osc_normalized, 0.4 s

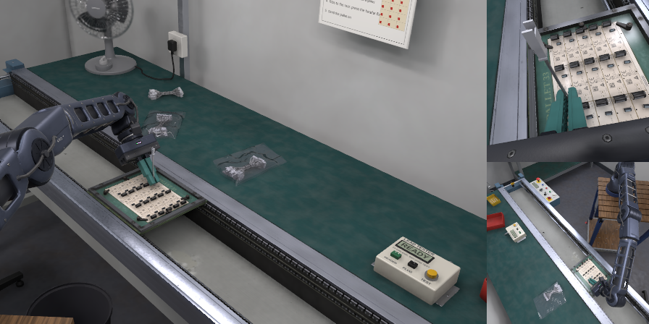R 365 832 22, 50 -50 -70, -71 -71 0, 4. Camera 628 -466 853, -1 86 -51, 100 3 3

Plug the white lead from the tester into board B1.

[0.000, 0.002, -0.032, 0.000, 0.000, 0.000, 1.00]
